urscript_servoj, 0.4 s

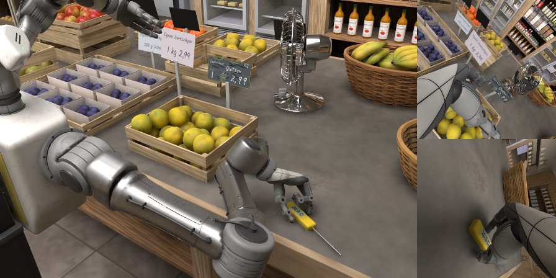R joints 8 77 -27 128 21 -100 57, 471 -567 14, -26 -53 -81, 90 -43 0, 26, tips 14 21 134, 16 80 135, 7 47 80, -11 44 72. L joints 106 52 -50 107 -105 92 -23, 564 -13 443, 47 -75 -46, -62 -65 43, 104, tips 9 10 133, 25 -112 135, 6 -113 135, -11 -113 131. Torso joints 556. Camera -335 -930 792, 66 55 -52, 61 -79 -6
servoj([0.1456, 1.3380, -0.4633, 2.2268, 0.3646, -1.7506, 0.9888]) # right
rq_move(191) # right
set_thumb([0.014, 0.021, 0.134]) # right
set_index([0.016, 0.080, 0.135]) # right
set_middle([0.007, 0.047, 0.080]) # right
set_ring([-0.011, 0.044, 0.072]) # right
servoj([1.8434, 0.9079, -0.8693, 1.8607, -1.8243, 1.6127, -0.3995]) # left
rq_move(0) # left
set_thumb([0.009, 0.010, 0.133]) # left
set_index([0.025, -0.112, 0.135]) # left
set_middle([0.006, -0.113, 0.135]) # left
set_ring([-0.011, -0.113, 0.131]) # left
set_torso([0.556])

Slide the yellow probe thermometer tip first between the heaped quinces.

servoj([0.1459, 1.3405, -0.4591, 2.2285, 0.3728, -1.7521, 0.9862]) # right
rq_move(199) # right
set_thumb([0.014, 0.024, 0.134]) # right
set_index([0.016, 0.076, 0.136]) # right
set_middle([0.007, 0.047, 0.081]) # right
set_ring([-0.011, 0.043, 0.072]) # right
servoj([1.8438, 0.9075, -0.8694, 1.8594, -1.8241, 1.6128, -0.4003]) # left
